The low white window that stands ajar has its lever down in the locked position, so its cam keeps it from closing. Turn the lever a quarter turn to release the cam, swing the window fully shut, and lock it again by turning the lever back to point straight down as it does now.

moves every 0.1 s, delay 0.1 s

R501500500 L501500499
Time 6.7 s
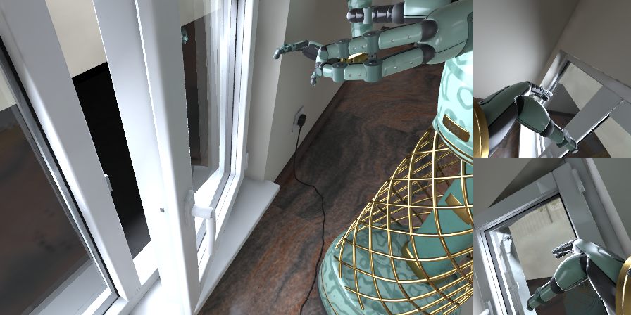C542 R534577410438519424424461552080t513490603i518589604m503590605e576536460 L524526321415528545545493589081t513510603i518411604m503411605e592521273

R501501500 L501501499
R501504499e500504500 L502504499e499505500
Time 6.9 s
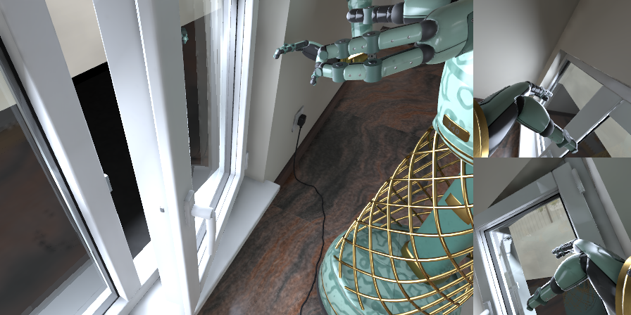C542 R534577410438519424424461552080t513490603i518589604m503590605e576536460 L524526321415528545545493589081t513510603i518411604m503411605e592521273

R501508499e500508500 L502508500e499509500
R501511499e500512500 L501512500e499513501
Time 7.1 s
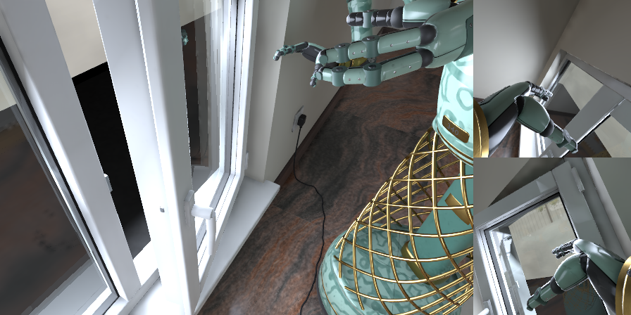C542 R534578410438520424424461552080t513490603i518589604m503590605e576537460 L524527321415528545545493589081t513510603i518411604m503411605e592522273

R501515500e499515500 L501516499e500517501
R501519500e499519499 L501519499e500520500
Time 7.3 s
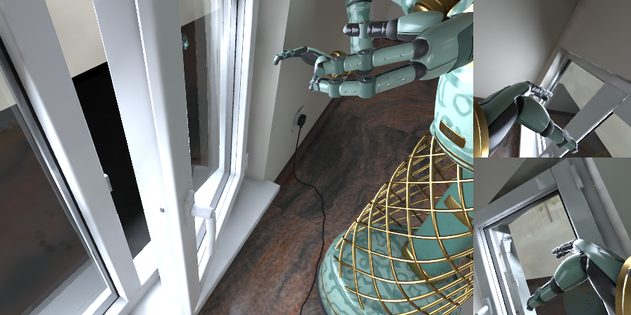C542 R534581410438519424424461552080t513490603i518589604m503590605e576539460 L524530321415528545545493589081t513510603i518411604m503411605e592524273

R501522499e501523501 L501522499e499522500
R501526499e505528503 L501526500e498523500
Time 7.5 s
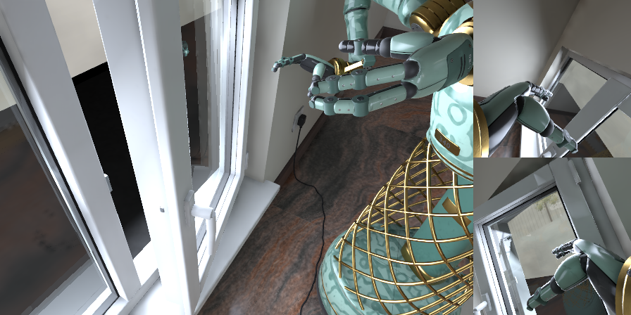C542 R534586410438519424424461552080t513490603i518589604m503590605e576543460 L524535321415528545545493589081t513510603i518411604m503411605e592529273

R501524500e504526502 L501525500e499522500
R501522500e501522501 L502522500e499522500
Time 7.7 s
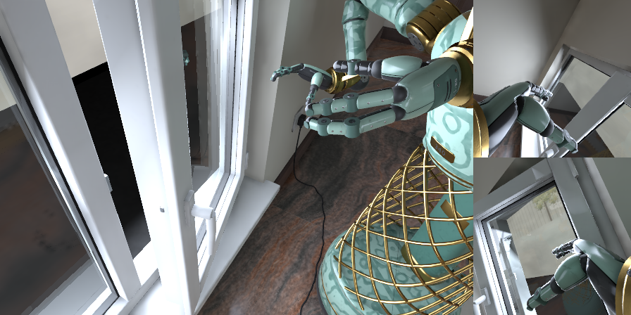C542 R534592410438519424424461552080t513490603i518589604m503590605e577550461 L524541321415528545545493589081t513510603i518411604m503411605e592534273

R501521500e500521500 L502521499e499521500
R501519500e500519500 L501519499e500519500
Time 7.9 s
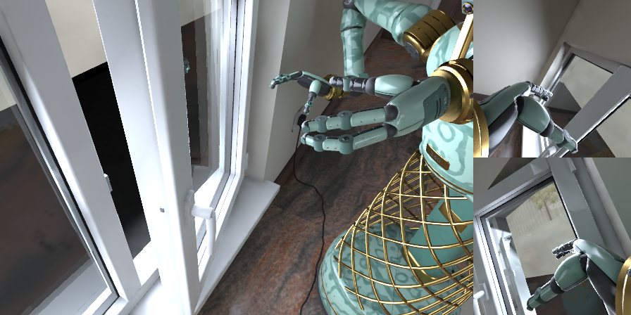C542 R534597410438519424424461552080t513490603i518589604m503590605e577555461 L524546321415528545545493589081t513510603i518411604m503411605e592538273

R501518499e500519500 L501519499e500520500
R501518499e499519499 L501519500e499520500
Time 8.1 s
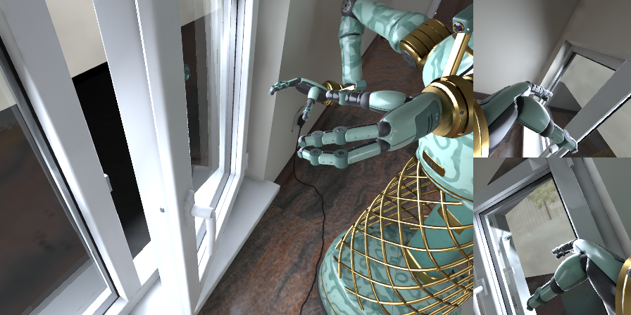C542 R534601410438519424424461552080t513490603i518589604m503590605e577559461 L524550321415528545545493589081t513510603i518411604m503411605e592543273

R501518500e499518500 L501518500e499519500
R501518500e500518500 L501518499e500519500
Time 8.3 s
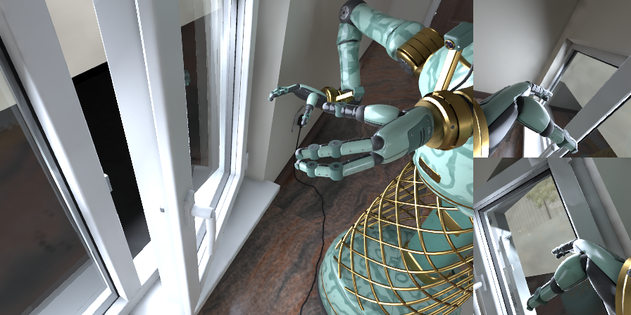C542 R534605410438519424424461552080t513490603i518589604m503590605e577563461 L524554321415528545545493589081t513510603i518411604m503411605e592547273

R501520500e501521500 L501520499e500520500
R501520500e500521500 L501520500e499521500
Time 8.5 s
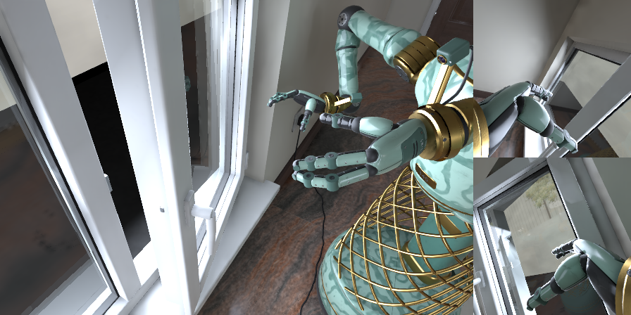C542 R534609410438519424424461552080t513490603i518589604m503590605e577567461 L524558321415528545545493589081t513510603i518411604m503411605e592551273

R501519499e499519500 L501519500e499520500
R501518499e500519500 L501519499e500519500
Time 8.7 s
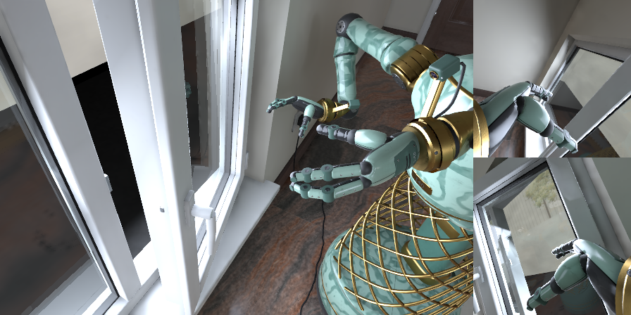C542 R534614410438519424424461552080t513490603i518589604m503590605e577572461 L524563321415528545545493589081t513510603i518411604m503411605e592556273

R501518500e500519500 L502519499e500519500
R501518500e500519500 L502518500e499519500
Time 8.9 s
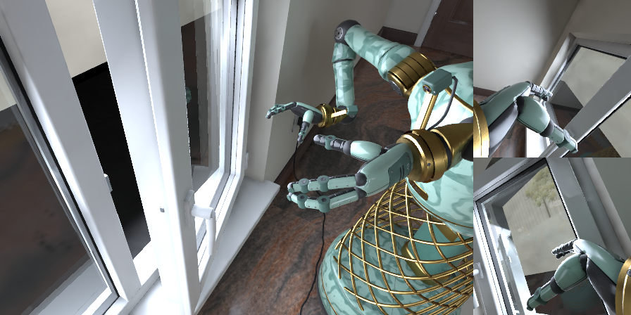C542 R534618410438519424424461552080t513490603i518589604m503590605e577576461 L524567321415528545545493589081t513510603i518411604m503411605e592560273

R501518500e500519500 L501518500e499519500
R501518500e500518500 L501518499e500519500
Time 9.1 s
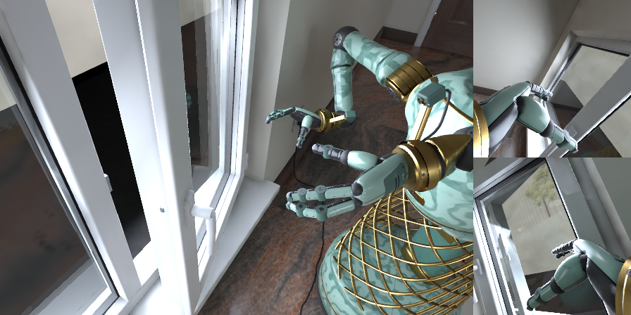C542 R534622410438519424424461552080t513490603i518589604m503590605e577580461 L524571321415528545545493589081t513510603i518411604m503411605e592564273

R501518499e499518500 L501518499e500519500
R501519499e500520500 L501519500e499519500
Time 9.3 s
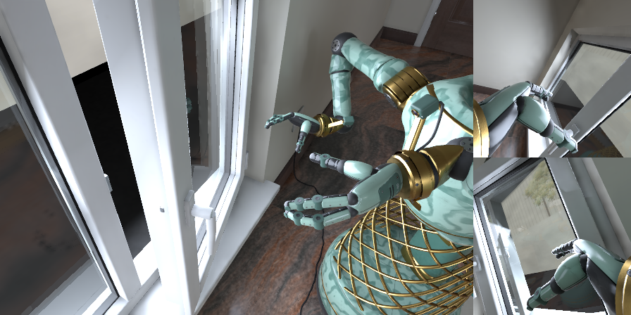C542 R535626410438519424424461552080t513490603i518589604m503590605e577585461 L524575321415528545545493589081t513510603i518411604m503411605e592568273

R501518500e501519500 L501519500e499519501
R500518500e500518500 L501518500e500520500
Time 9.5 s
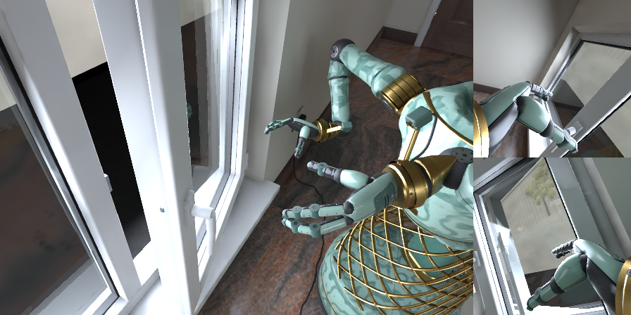C542 R535631410438520424424461552080t513490603i518589604m503590605e577589461 L524580321415528545545493589081t513510603i518411604m503411605e592573273

R500521500e500522500 L501521499e500522500
R501522500e500522500 L501522499e499522500
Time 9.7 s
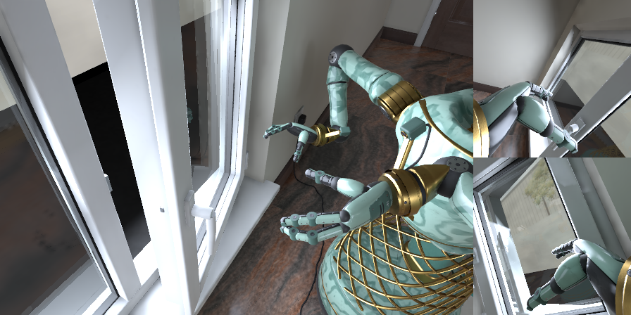C542 R534635410438519424424461552080t513490603i518589604m503590605e577593461 L524584321415528545545493589081t513510603i518411604m503411605e592577273

R501519500e500519500 L501519500e499520500
R501518500e500519500 L501519500e500519500
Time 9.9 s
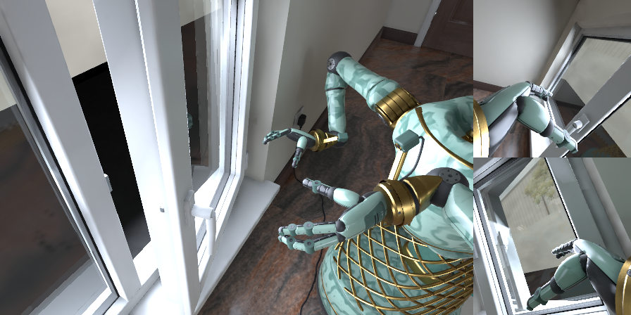C542 R534640410438520424424461552080t513490603i518589604m503590605e577598461 L524589321415528545545493589081t513510603i518411604m503411605e592582273

R501519499e500520500 L501520499e500520500
R501519499e500520500 L501520499e500520500
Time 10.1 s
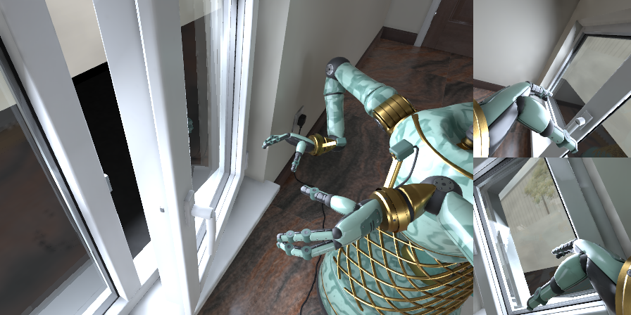C542 R535644410438519424424461552080t513490603i518589604m503590605e577602461 L524593321415528545545493589081t513510603i518411604m503411605e592586273

R501518500e498517499 L501518500e500519501
R500514500e494513497 L501514500e500519501
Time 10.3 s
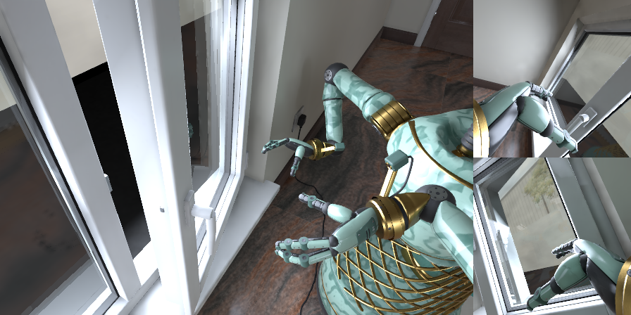C542 R535648410438519424424461552080t513490603i518589604m503590605e577607461 L524597321415528545545493589081t513510603i518411604m503411605e592590273

R500509500e496509498 L501510499e500514501
R501505500e499506500 L501505499e500507500
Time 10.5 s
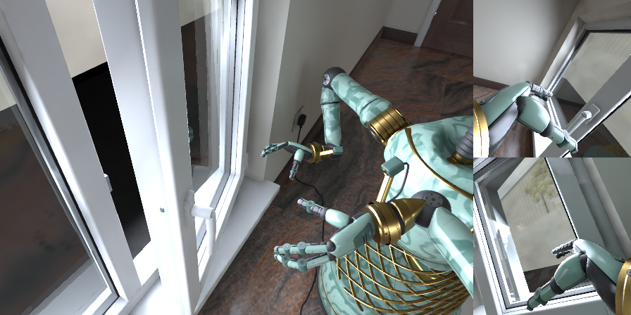C542 R534651410438520424424461552080t513490603i518589604m503590605e576609460 L524600321415528545545493589081t513510603i518411604m503411605e592594273

hold
hold
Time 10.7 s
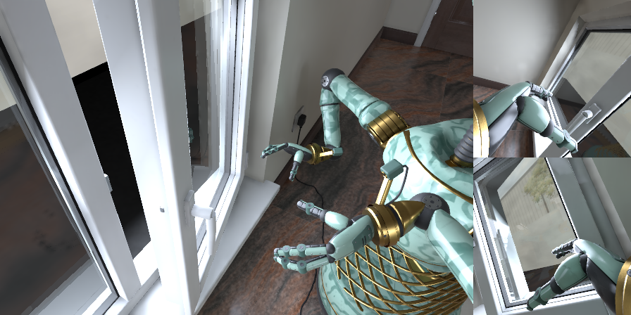C542 R535652410438520424424461552080t513490603i518589604m503590605e575610460 L524601321415528545545493589081t513510603i518411604m503411605e592596273

hold
Lt508496501i500497499m500499500
Lt533475500i501490495m500490498
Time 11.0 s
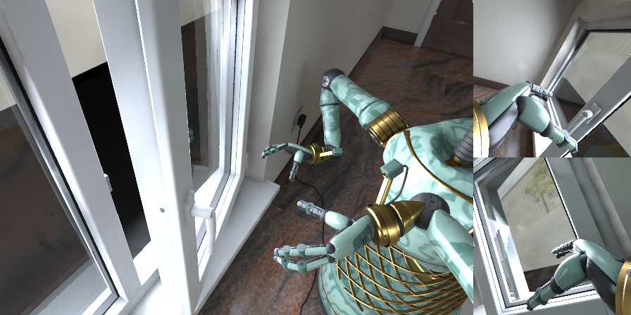C542 R535652410438519424424461552080t513490603i518589604m503590605e576611460 L524601321415528545545493589081t513510603i518411604m503411605e592596273

Lt549450488i503477486m500482496
Lt540429470i504473480m500467485
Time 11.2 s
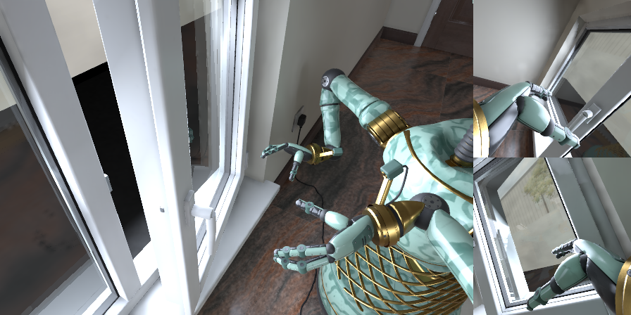C542 R535652410438519424424461552080t513490603i518589604m503590605e576611460 L524601321415528545545493589081t524504605i518408603m503408605e592596273

Lt506425460
Li502490490m500482486
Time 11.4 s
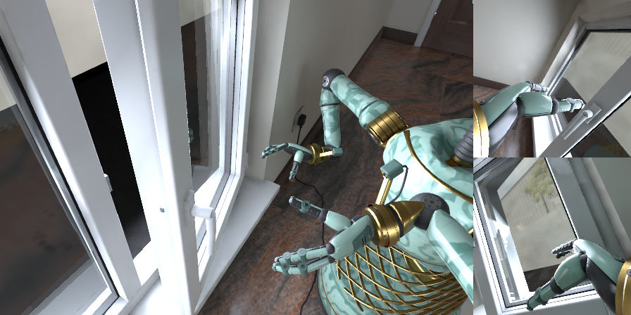C542 R535652410438519424424461552080t513490603i518589604m503590605e576611460 L524601321415528545545493589063t562467594i520392594m503390601e592596273

Lt487477486i501495495m500492492
Lt492494498i500501500m500497496
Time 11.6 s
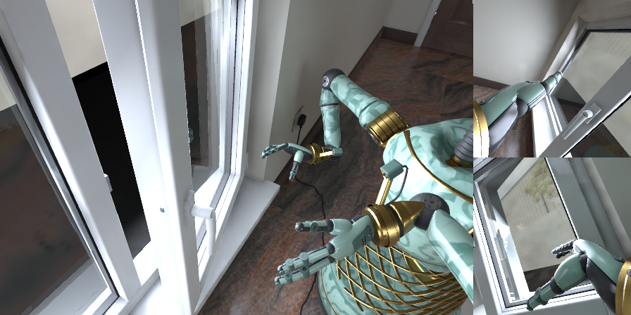C542 R535652410438519424424461552080t513490603i518589604m503590605e576611460 L524601321415528545545493589030t560423567i522384587m503375590e592596273

Lt496498500i499516508m500510507
Lt499501501i498536509m501533514
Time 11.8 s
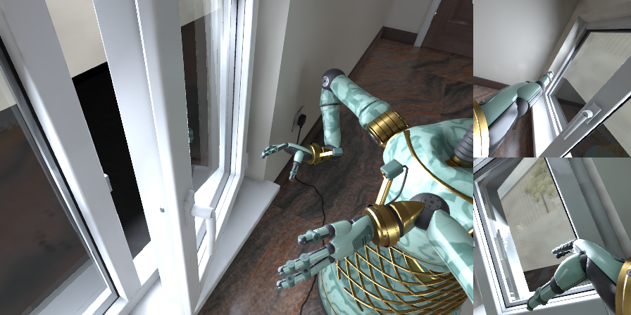C542 R535652410438519424424461552080t513490603i518589604m503590605e576611460 L524601321415528545545493589027t554417564i522383586m503372587e592596273

Lt501502502i498542500m501548508
Lt502503502m501541500
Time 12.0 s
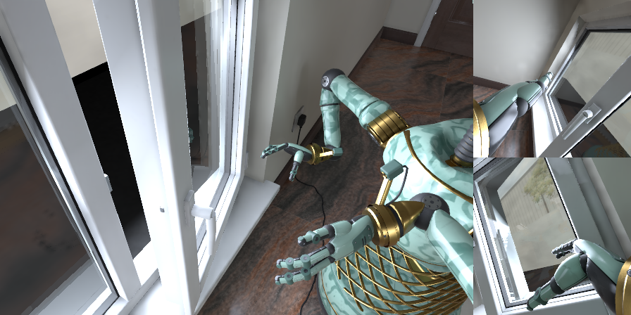C542 R535652410438519424424461552080t513490603i518589604m503590605e576611460 L524601321415528545545493589011t552416565i521401595m503385596e592596273

Lm500523495
Li500505497m500509497
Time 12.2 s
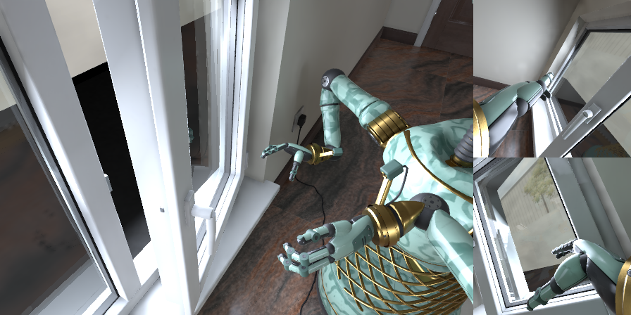C542 R535652410438519424424461552080t513490603i518589604m503590605e576611460 L524601321415528545545493589000t553418566i519427591m504419598e592596273

Li500503498m500505497
hold
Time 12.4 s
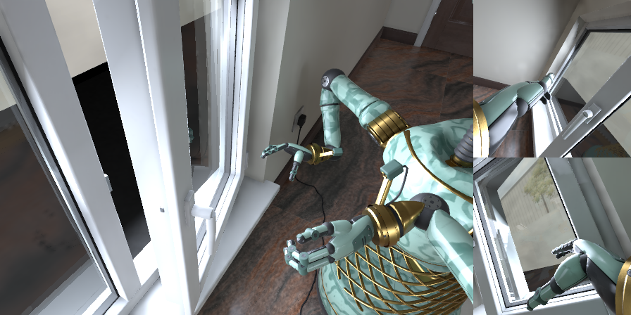C542 R535652410438519424424461552080t513490603i518589604m503590605e576611460 L524601321415528545545493589000t554419567i519430589m504426595e592596273

L496505499
L490512499500501501500
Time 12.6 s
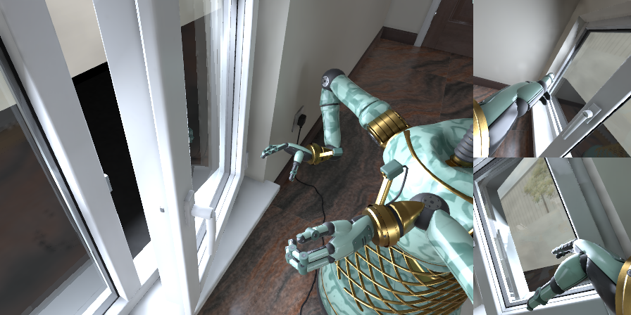C542 R535652410438519424424461552080t513490603i518589604m503590605e576611460 L524601321415528545545493589000t554419567i519432588m504429594e592596273

L484518498501502503500
L480522498501504504500
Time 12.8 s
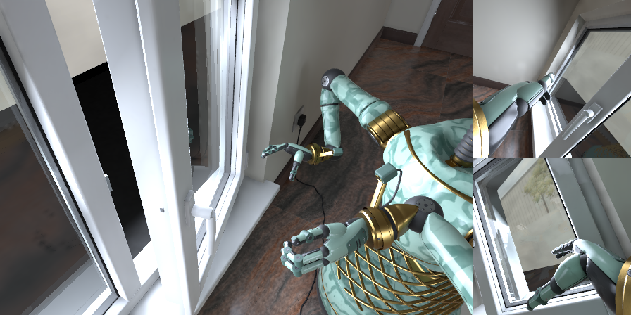C542 R535652410438519424424461552080t513490603i518589604m503590605e576611460 L522603321415527546546493589000t554419567i519432588m504429593e591598273

L476526498502507507500
L472529499503510510500
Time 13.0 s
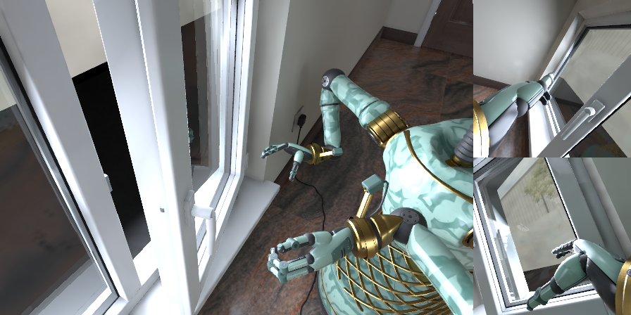C542 R535652410438520424424461552080t513490603i518589604m503590605e576611460 L517608321416524549549494587000t554419567i519432588m504429593e590601272

L472529501503511512500
L474527504503511512500
